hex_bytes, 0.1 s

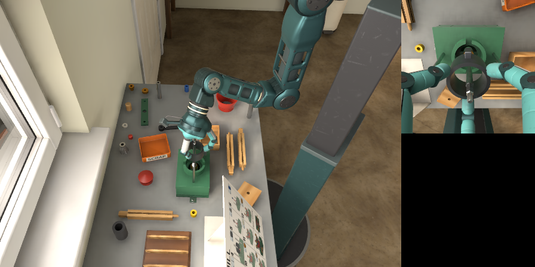R 3 850 633, 1 100 0, 52 -1 86, 54, tips 0 -35 152, 31 18 152, -30 17 152. Base. Camera 1042, 2 78 63, 100 -3 0

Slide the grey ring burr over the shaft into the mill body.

7FD801860800800800BBE800800800800800800800800800800800800
